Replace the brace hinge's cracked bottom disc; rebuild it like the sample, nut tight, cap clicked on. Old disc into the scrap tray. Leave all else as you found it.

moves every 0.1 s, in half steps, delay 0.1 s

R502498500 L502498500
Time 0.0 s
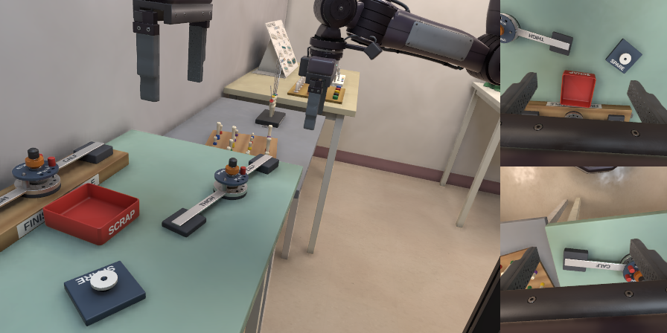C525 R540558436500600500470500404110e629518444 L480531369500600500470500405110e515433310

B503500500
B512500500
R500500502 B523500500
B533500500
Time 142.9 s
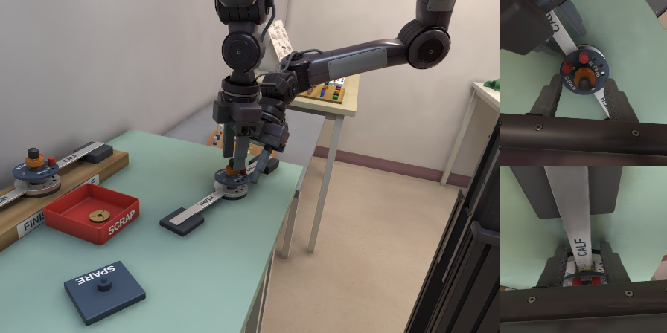C525 R506592428472582450588500452054e600516467 L500578417500600500540500408050e487458364

hold
R502496500 L502494496
R504492504 L502486496
R508484508 L502472498
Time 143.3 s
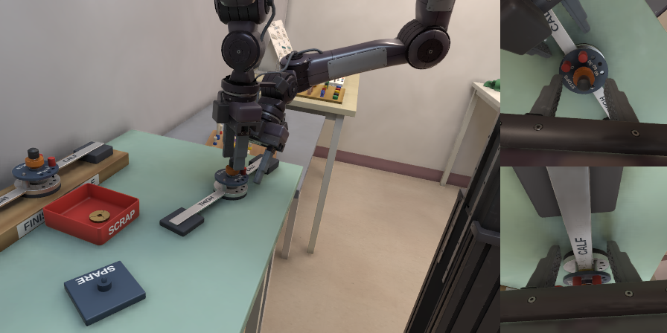C525 R507591429472582450588500452055e600516467 L500576417500600500540500408050e487457364

R510472514 L502454500
R516462522 L502442500
R520456530 L502440498
R522452536 L502448498
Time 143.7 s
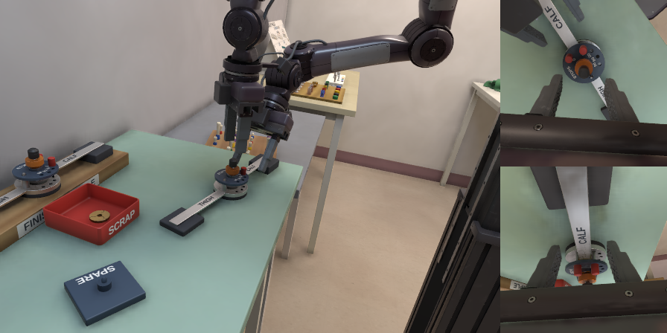C525 R510583434472582450588500452055e604515471 L500564417500600500540500408050e485449361

R524452536 L500466498
R520460532 L500482498
R514472520
R508484510 L502498498
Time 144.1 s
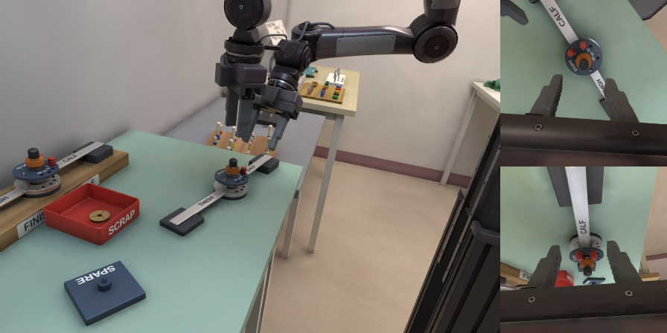C525 R513575441472582450587500452055e607513475 L500561417500600500540500408050e484446360

R504494502
hold
hold
hold
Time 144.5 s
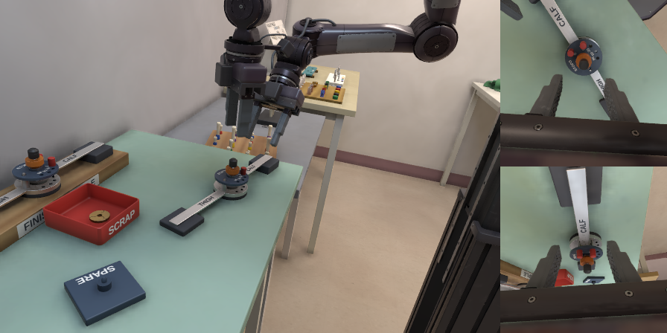C525 R514575441472582450588500452055e608513475 L500561417500600500540500408050e484446360

hold
hold
hold
hold
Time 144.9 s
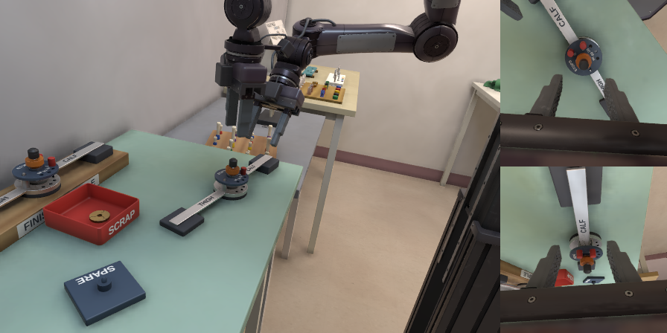C525 R514575441472582450588500452055e608513475 L500561417500600500540500408050e484446360

hold
hold
hold
hold
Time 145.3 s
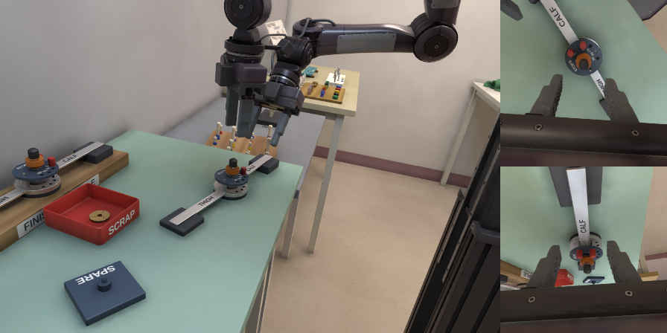C525 R514575441472582450588500452055e608513475 L500561417500600500540500408050e484446360

done
